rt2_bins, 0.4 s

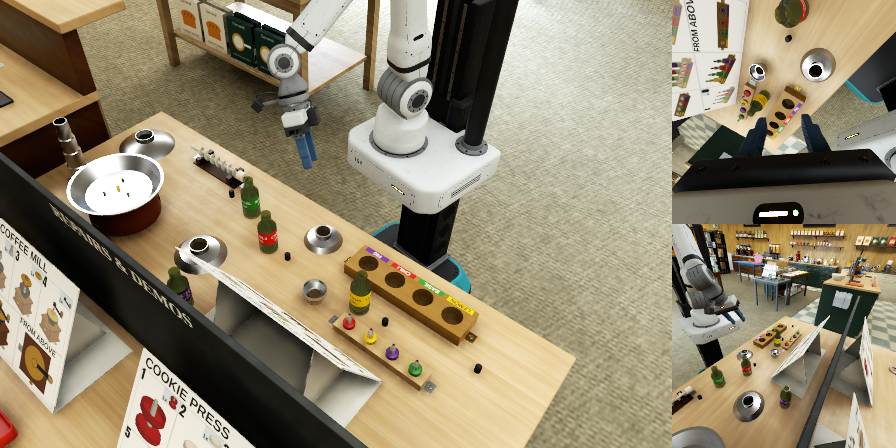R 413 42 274, 6 46 -89, -73 -59 -35, 46. Camera 1032 823 1086, -47 -52 -72, -76 66 2

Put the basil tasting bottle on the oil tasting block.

0 145 74 111 82 103 156 148
